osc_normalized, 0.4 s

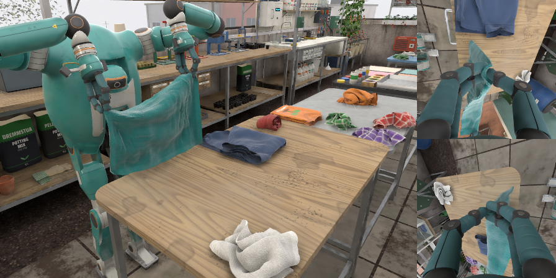R 435 -187 1069, 43 0 -90, -90 1 -43, 0, tips 0 -7 144, 12 8 146, -12 4 146. L 423 163 1108, 35 1 -94, 93 7 35, 0, tips 0 7 143, 12 -10 146, -12 -9 145. Base. Camera 1230 -560 1317, -65 65 -39, 71 70 -1

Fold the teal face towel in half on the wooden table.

[-0.006, 0.003, -0.004, 0.000, 0.000, 0.000, 1.00, 0.000, 0.000, 0.000, 0.000, 0.000, 0.000, 0.000, 0.000, 0.000, -0.011, 0.010, -0.002, 0.000, 0.000, 0.000, 1.00, 0.000, 0.000, 0.000, 0.000, 0.000, 0.000, 0.000, 0.000, 0.000, 0.000, 0.000, 0.000]
